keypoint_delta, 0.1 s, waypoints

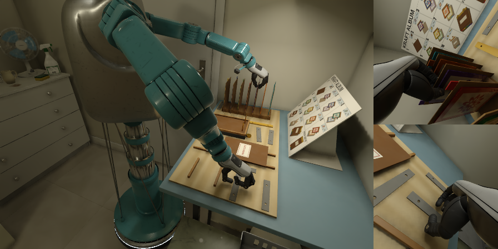R 171 525 448, 0 100 0, 92 0 -40, 13, tips 17 27 106, 17 66 107, 6 44 74. L 396 358 997, 19 91 38, -91 2 41, 2, tips 15 -38 125, 21 -55 126, 4 -55 126. Base. Camera 540, 0 52 85, 100 1 0

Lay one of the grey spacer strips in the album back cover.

R500510501496499502504499498i500500500m500500500 L499500499504500499496500503t503478490i499514493m500507496 B500500500
